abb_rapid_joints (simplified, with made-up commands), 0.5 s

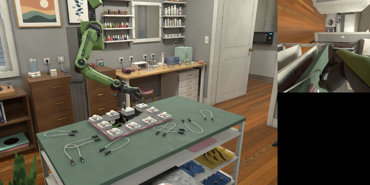R joints -26 45 88 3 -18, 419 -456 879, 61 -53 -59, 69 72 8, 1, tips 14 35 123, 16 58 125, 7 44 65, -10 42 58. Torso joints 834. Base. Camera 292 -2002 1415, 7 95 -29, 100 -8 -2
MoveAbsJ [-25.8,44.5,88.3,2.5,-18.1], v10, fine, tool0;
g_MoveTo 1.2;
Set_thumb [13.9,34.7,123.4];
Set_index [16.4,57.7,124.8];
Set_middle [6.7,44.0,65.1];
Set_ring [-10.0,41.8,58.2];
Set_torso [833.6];
Set_base [0.0,0.0,0.0];

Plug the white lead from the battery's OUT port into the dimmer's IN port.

MoveAbsJ [-27.2,48.8,92.9,-4.1,-4.5], v60, fine, tool0;
g_MoveTo 0.0;
Set_thumb [14.2,38.8,122.4];
Set_index [16.5,53.5,123.6];
Set_middle [6.6,44.5,64.9];
Set_ring [-10.0,41.9,57.9];
